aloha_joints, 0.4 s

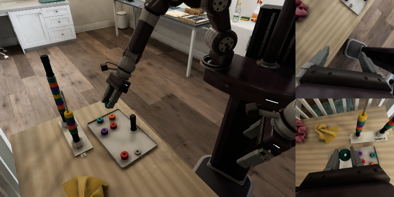R joints 44 21 44 89 111 21 42, 458 -473 255, 60 -13 -79, -22 -98 -1, 35. L joints -6 31 -3 117 37 41 77, 421 60 327, -5 -40 -92, -98 -16 12, 94. Torso joints 812. Base. Camera 873 60 763, -63 -49 -60, -61 79 0
[-0.105, 0.544, -0.049, 2.038, 0.651, 0.724, 1.342, 1.00, 0.771, 0.363, 0.773, 1.551, 1.939, 0.360, 0.733, 0.37, 0.812, 0.000, 0.000, 0.000]

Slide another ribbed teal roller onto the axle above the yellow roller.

[-0.106, 0.544, -0.049, 2.038, 0.651, 0.724, 1.343, 1.00, 0.785, 0.619, 0.192, 1.650, 1.352, 0.316, 1.406, 0.00, 0.812, 0.000, 0.000, 0.000]
